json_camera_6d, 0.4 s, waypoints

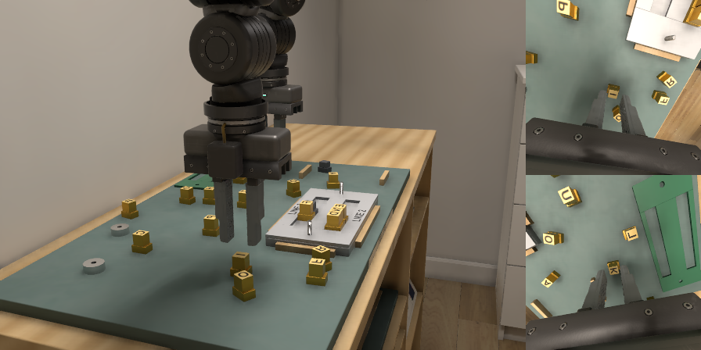R 15 -45 999, 3 96 28, -85 -12 51, 23. L -26 66 623, 2 96 28, 94 8 -33, 23. Base. Camera 307, -3 -96 -28
{"right": {"position": [0.015, -0.045, 0.999], "rotation": [-0.521, 0.254, -0.815, -0.853, -0.125, 0.506], "gripper": 0.023}, "left": {"position": [-0.026, 0.066, 0.623], "rotation": [0.340, -0.273, 0.900, 0.940, 0.077, -0.332], "gripper": 0.023}, "base": [0.000, 0.000, 0.000]}

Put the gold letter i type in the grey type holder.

{"right": {"position": [0.017, -0.017, 1.008], "rotation": [-0.535, 0.252, -0.806, -0.844, -0.129, 0.520], "gripper": 0.023}, "left": {"position": [-0.025, 0.093, 0.633], "rotation": [0.348, -0.270, 0.898, 0.937, 0.074, -0.341], "gripper": 0.023}, "base": [0.000, 0.000, 0.000]}
